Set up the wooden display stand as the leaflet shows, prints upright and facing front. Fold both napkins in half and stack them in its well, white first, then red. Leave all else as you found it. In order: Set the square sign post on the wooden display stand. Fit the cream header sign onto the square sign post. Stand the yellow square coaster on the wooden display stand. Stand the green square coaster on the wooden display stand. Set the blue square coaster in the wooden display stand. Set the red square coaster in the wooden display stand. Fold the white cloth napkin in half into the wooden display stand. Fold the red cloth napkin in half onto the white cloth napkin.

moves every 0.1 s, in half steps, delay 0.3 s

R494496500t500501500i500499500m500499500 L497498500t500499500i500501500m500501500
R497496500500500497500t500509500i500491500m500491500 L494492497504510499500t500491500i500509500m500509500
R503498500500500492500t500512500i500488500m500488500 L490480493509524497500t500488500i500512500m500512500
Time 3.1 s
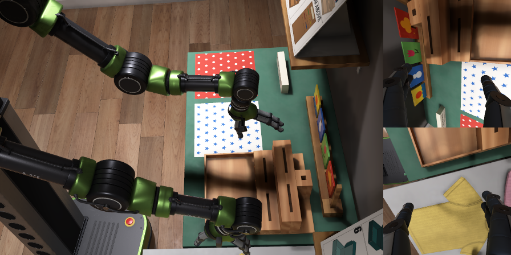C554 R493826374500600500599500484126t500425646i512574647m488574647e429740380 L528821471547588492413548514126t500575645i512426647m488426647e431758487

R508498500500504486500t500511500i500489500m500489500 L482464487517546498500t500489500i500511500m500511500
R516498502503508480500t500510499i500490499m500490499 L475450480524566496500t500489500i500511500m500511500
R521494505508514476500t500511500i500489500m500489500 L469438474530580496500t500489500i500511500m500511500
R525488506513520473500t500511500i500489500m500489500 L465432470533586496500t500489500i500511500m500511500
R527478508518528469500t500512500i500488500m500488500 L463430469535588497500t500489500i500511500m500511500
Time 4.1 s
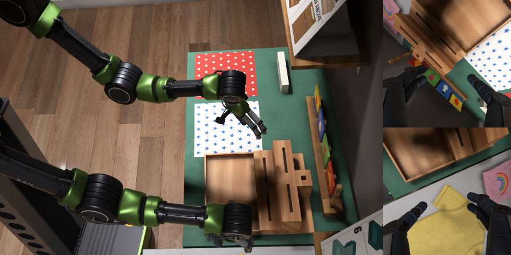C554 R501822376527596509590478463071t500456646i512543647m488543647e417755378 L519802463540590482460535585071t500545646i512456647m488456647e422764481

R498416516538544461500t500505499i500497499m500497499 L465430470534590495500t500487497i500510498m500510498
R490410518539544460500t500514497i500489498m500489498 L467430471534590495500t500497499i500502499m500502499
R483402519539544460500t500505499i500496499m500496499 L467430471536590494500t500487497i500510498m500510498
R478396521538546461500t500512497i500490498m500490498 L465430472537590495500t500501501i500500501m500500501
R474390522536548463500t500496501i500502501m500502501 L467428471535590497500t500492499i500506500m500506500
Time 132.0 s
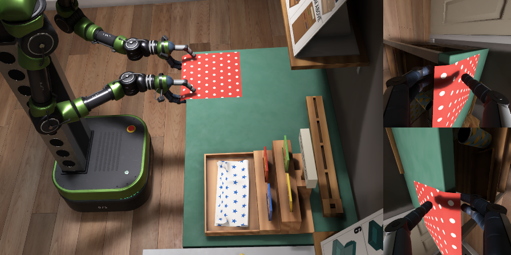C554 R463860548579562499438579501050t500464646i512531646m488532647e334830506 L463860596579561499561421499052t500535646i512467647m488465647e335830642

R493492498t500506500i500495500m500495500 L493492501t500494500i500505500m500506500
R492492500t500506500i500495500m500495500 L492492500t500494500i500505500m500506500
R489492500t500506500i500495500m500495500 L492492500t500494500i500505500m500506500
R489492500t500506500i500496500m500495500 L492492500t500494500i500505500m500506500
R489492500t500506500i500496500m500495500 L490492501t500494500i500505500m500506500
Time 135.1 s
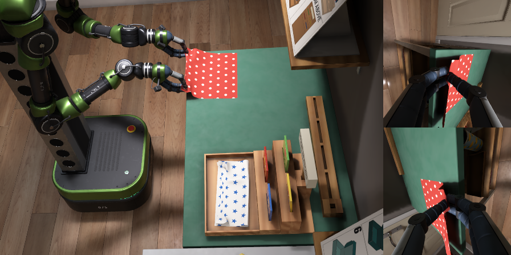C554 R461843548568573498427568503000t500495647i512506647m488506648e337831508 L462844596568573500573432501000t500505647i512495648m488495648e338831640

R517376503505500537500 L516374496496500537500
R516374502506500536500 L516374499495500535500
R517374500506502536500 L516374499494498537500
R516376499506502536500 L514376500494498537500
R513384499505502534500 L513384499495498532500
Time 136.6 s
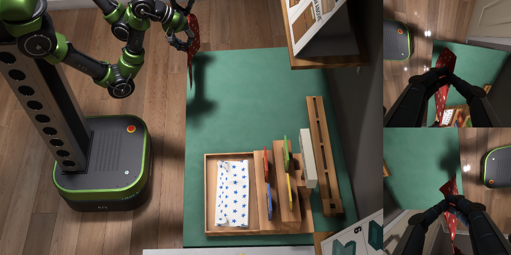C554 R468792549522597506403521508000t500495647i512505647m488506647e403819535 L468792595522597494598479506000t500505647i512495647m488495648e404819611

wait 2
B500499500
B500494500
B500486500
B500477500
B500469500
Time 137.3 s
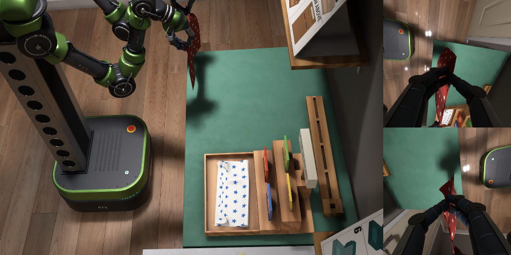C554 R468792549521598506403521508000t500495647i512505647m488506647e403819534 L469792595521598494598479507000t500505647i512495647m488495648e404819610

B500461500
B500455500
B500449500
B500444500
B500440500
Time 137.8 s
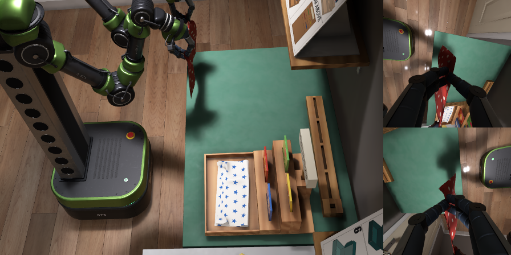C554 R468792534521598506403521508000t500495647i512505647m488506647e403819517 L468792580521598494598479507000t500505647i512495647m488495648e404819592

B500436500
B500432500
B500429500
B500428500
B500427499
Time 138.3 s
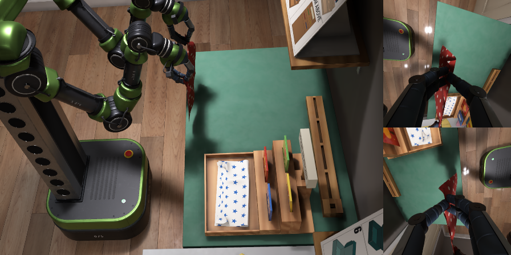C554 R468792502521598506403521508000t500495647i512505647m488506647e403819484 L468792549521598494598479507000t500505647i512495647m488495648e404819560

B500427499
B500429500
B500431500
B500433500
B500437500
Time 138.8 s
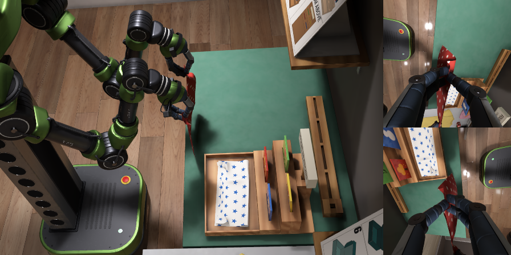C554 R467792463521598506403521509000t500495647i512505647m488506647e402819446 L467792510521598494598479506000t500505647i512495647m488495648e403819521

B500442500
B500447500
B500452500
B500458500
B500466500
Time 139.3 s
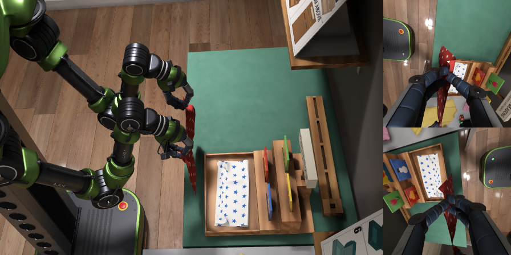C554 R467792429521598506403521509000t500495647i512505647m488506647e402819413 L467792476521598494598479506000t500505647i512495647m488495648e403819489

B500473500
B500481500
B500488500
hold
hold
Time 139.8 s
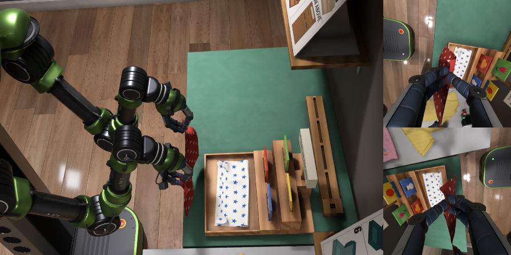C554 R466792410521598506403521509000t500495647i512505647m488506647e401819396 L466792457521598494598479506000t500505647i512495647m488495648e402819472

hold
hold
hold
hold
hold
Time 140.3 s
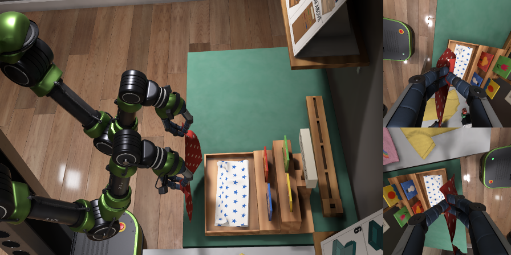C554 R466792409521598506403521508000t500495647i512505647m488506647e401819395 L466792456521598494598479506000t500505647i512495647m488495648e402819471

hold
hold
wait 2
R517496500500500503500 L517496503500500503500
R535494502500500506500 L537494504500500506500
R556492504500500508500 L556492507500500508500
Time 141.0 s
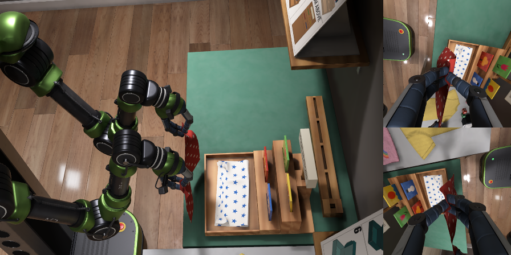C554 R466792409521598506403521508000t500495647i512505647m488506647e401819395 L466792455521598494598479506000t500505647i512495647m488495648e402819471

R565492504500500511500 L568492507500500511500
R566496503500500511500 L568496507500500511500
R561500503498498510500 L564500506500500511500
R552504503500498508500 L554504504500500508500
R545506501498498507500 L547506502501502507500
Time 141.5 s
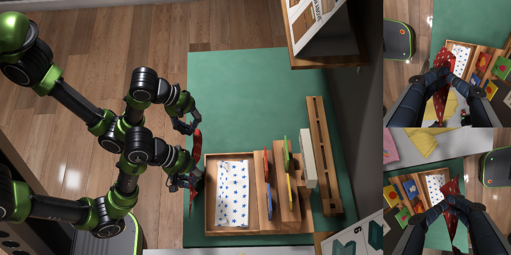C554 R475791409516599505402516508000t500495647i512505647m488506647e409813395 L476791456516599494599484506000t500505647i512495647m488495648e410813471

R535506499 L534508501
R527506499498500504500 L525506501500500503500
R516504499 L517506500500500503500
R510502499 L511502500
hold
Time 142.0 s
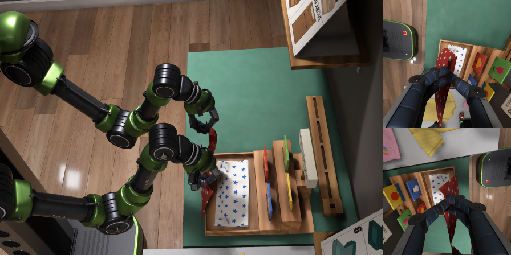C554 R485792410510599505401510507000t500495647i512505647m488506647e414809395 L486792457510599494599490505000t500505647i512495647m488495648e416809472

hold
hold
hold
hold
hold
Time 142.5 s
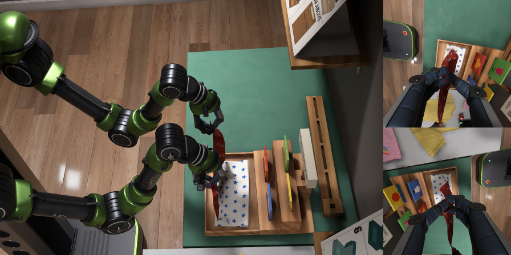C554 R487793409509599505401509507000t500495647i512505647m488506647e415808395 L488793457509599494599492506000t500505647i512495647m488495648e416809472

L496498498
hold
hold
hold
hold
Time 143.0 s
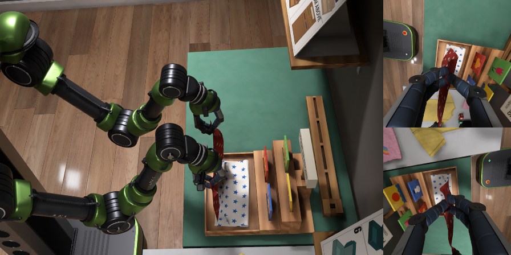C554 R487793409509599505401509507000t500495647i512505647m488506647e415808395 L488793457509599494599492506000t500505647i512495647m488495648e416809472

R496502498 L493502501
R494506500 L487506501
R493510498 L482510501
R494510500500498500500 L479512501
R494512500 L479512501
R494512500 L480512500
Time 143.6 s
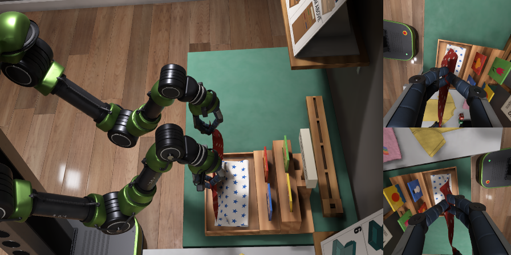C554 R487794409509599505401509507000t500495647i512505647m488506647e414809395 L487793457509599494599491506000t500505647i512495647m488495648e415810472

R493510498 L483510500
R494508500 L484508501
R494506500 L487506501
R497506500 L493506501
R503510500 L503512500501502501500
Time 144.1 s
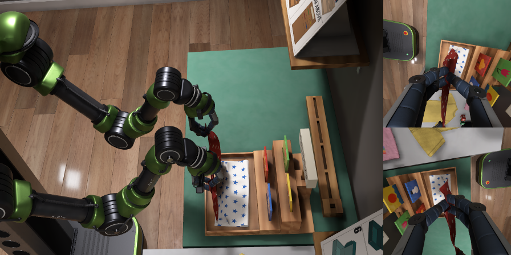C554 R486796409509599505401509506000t500495647i512505647m488506647e413811394 L483796456509599494599491506000t500505647i512495647m488495648e412812472

R513518499 L514520500
R524526499499498501500 L528526501503502500500
R535532499 L540530501
R545532501 L552532500
R552532500 L562530501
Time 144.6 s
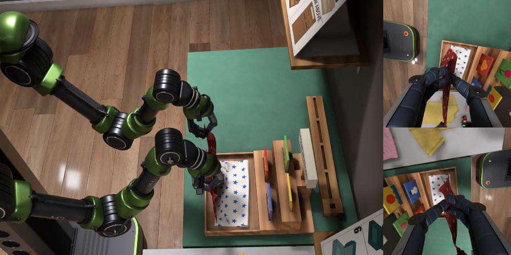C554 R487799409509599505401509506000t500495647i512505647m488506647e412811394 L484799457508600495600492505000t500505647i512495647m488495648e411813473

R558530500499500499500 L569530500
R559530499499498499500 L571528499501502499500
R559528499 L571528499
R557528498 L566528500
R550522500 L558524500
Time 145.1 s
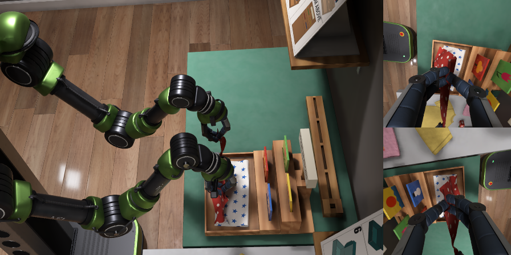C554 R498805409508600504400508505000t500495647i512505647m488506647e414810393 L496805457508600495600492504000t500505647i512495647m488495648e414811474

R540518501499500499500 L545520501
R528512501 L534512501
R518508499 L523508501
R513504499 L514504500
L508502500
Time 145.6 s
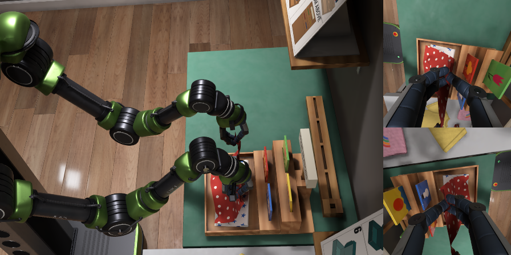C554 R508811409508600503400508504000t500495647i512505647m488506647e417806393 L509811456508600496600492503000t500505647i512495647m488495648e418807474

R503500500
hold
hold
hold
hold
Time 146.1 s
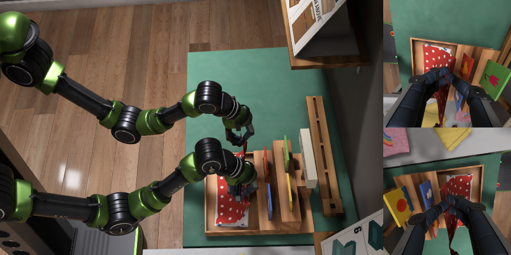C554 R511812409508600503400508504000t500495647i512505647m488506647e418806393 L511812456508600496600492503000t500505647i512495647m488495648e419806474

R501516499499498499500 L503516500501502499500
R507536499497498497500 L508536500503502497500
R513558499497498494500 L516558499504504496500
R518570499497498494500 L518570499503504494500
R518576499497498491500 L518576499503504492500
R513580499496496490500 L513578499504502490500
R492574500496498484500 L492572500503502483500
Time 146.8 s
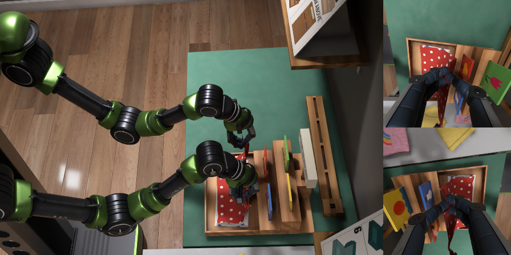C554 R513818409510599502401510503000t500495647i512505647m488506647e416808392 L513818456510599497599490502000t500505647i512495647m488495648e417808474

R467568501498498477500 L466568499503502477500
R445558500499500473500 L445560500502502473500
R434552500499500470500 L433552503502502470500
R432548498501500472500 L431548503502502470500
R435546499499500473500 L435546501502502473500
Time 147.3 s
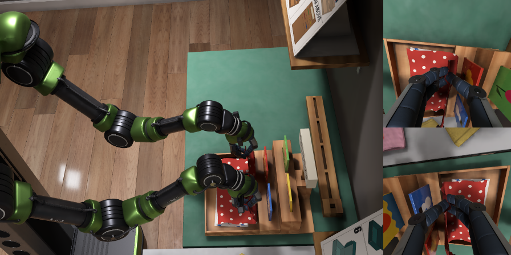C554 R513833409520598500402520501000t500495647i512505647m488506647e404818391 L513833456520598499598480500000t500505647i512495647m488495648e405818476

R439544500501500477500 L438544501501500477500
R441542501500500480500 L442542500500500480500
R445538500500500483500 L445538500499500482500
R450534500499500484500 L450534500499500484500
R466522499 L466522502
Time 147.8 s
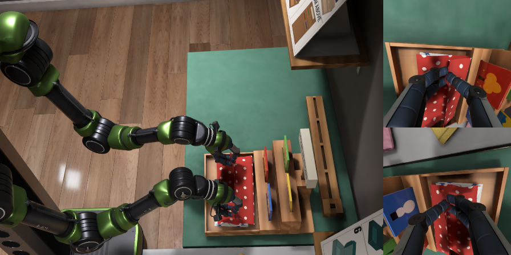C554 R500843409538593500407538501000t500496647i512505647m488506647e383828387 L501843457538593500593462498000t500505647i512495647m488495648e384829480

L482512501500500494500
R493504498500500497500
hold
hold
hold
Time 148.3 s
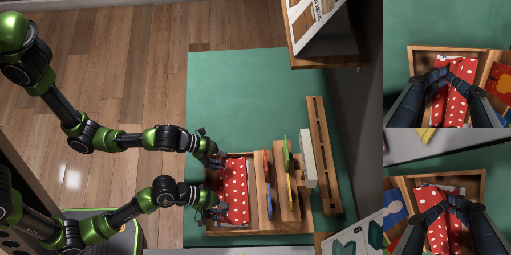C554 R493848409545589499411545501000t500496647i512506647m488506647e373831385 L493848457546589499589454499000t500505647i512495647m488495648e374832483

hold
Rt500515492i500489495m500488495 Lt500485492i500511494m500512494
Rt500507495i500495497m500495497 Lt500493495i500504496m500505496
Rt500495498i500504499m500504499 Lt500504498i500496498m500496498
Rt500490499i500508499m500508499 Lt500510499i500492499m500491499
Rt500489500i500509500m500509500 Lt500511500i500491500m500491500
Li500493501
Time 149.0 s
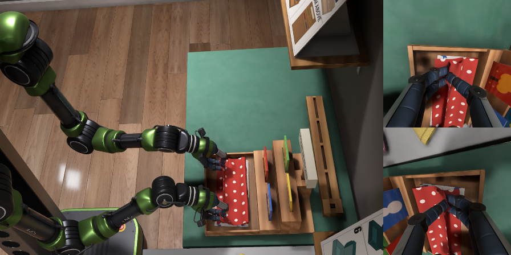C554 R493849409546589499411546501000t500495646i512506647m488506647e372831385 L494848457546589500589454498000t500505646i512494647m488494647e373832483

Rt500497500i500503500m500503500 Lt500503500i500497500m500497500
hold
R499500501500500506500 L497500500500500506500
R497500500501500516500 L494500500500500517500
R494502500499500528500 L493502501499500528500
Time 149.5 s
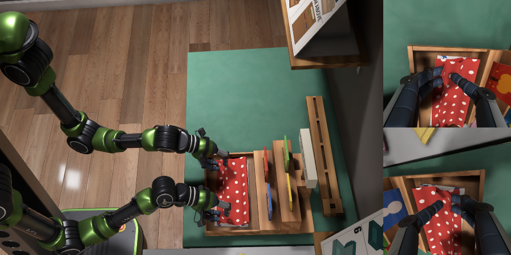C554 R493849409546589499411546501013t500484645i512514646m488514646e372831385 L494848457546589500589454498013t500516645i512486646m488486646e373832483

R492502500501500538500 L492502500501500538500
R487500501500498544500 L489502500500500544500
R484492501500498544500 L483494500500500544500m500501500
R477480499501500535500 L476480501501500535500
R469462499500500517500 L467460501500500517500
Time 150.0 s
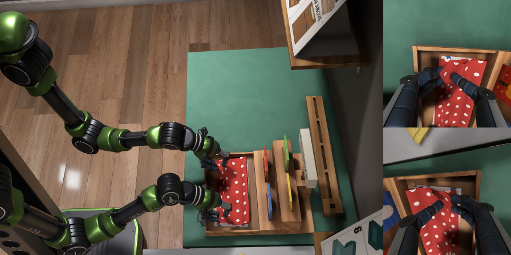C554 R491849409528596500404528501013t500484645i512514646m488514646e380829386 L492849457528596500596472499013t500516645i512486646m488485646e381829481

R458440499500500497500 L458438499500500497500
R449416499499500482500 L449416496500500483500
R444398496501500472500 L444400496501500472500
R441384496499500465500 L442386494499500465500
R442382494501500463500 L442382494499500462500
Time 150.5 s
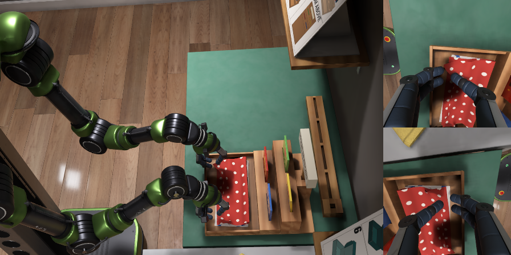C554 R485841409518598500402518501013t500484645i512514646m488514646e383828387 L486841457518598500598482498012t500516645i512486646m488486646e384829480

R445388495499502465500 L445386495499502465500
R453402495499502470500 L452402496501500469500
R463424496499500476500 L463426496501500477500
R473446498500500483500 L473446498500500483500
R482464498500500489500 L483464500500500489500
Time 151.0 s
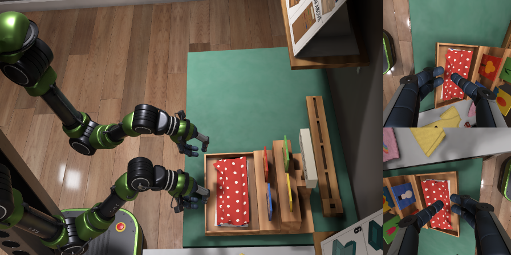C554 R474819408541591500409541502013t500484645i512514646m488514646e374831386 L475818456542591499591458498012t500516645i512486646m488486646e375831481

R487476498499500493500 L489476500500500492500
R492484500500500494500 L492484500
R494490500 L493490498
hold
R497496500 L497496500
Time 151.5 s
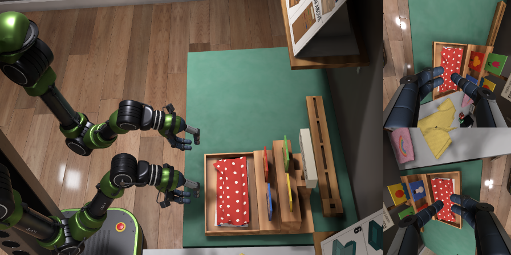C554 R471811408549587499413549501013t500484645i512514646m488514646e371832386 L472810455550587499587450498012t500516645i512486646m488486646e373832481

hold
hold
hold
hold
hold
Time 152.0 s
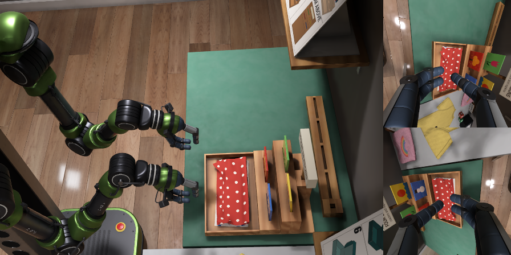C554 R471810408550587500413550502013t500484645i512514646m488514646e371832386 L471810455550587500587450498012t500516645i512486646m488486646e373832481

hold
hold
hold
hold
hold
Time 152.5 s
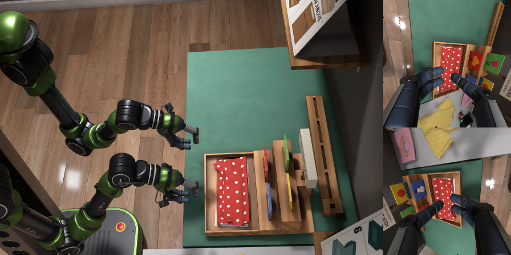C554 R471810408550587500413550501013t500484645i512514646m488514646e371832386 L471810455550587499587450498012t500516645i512486646m488486646e373832481

done
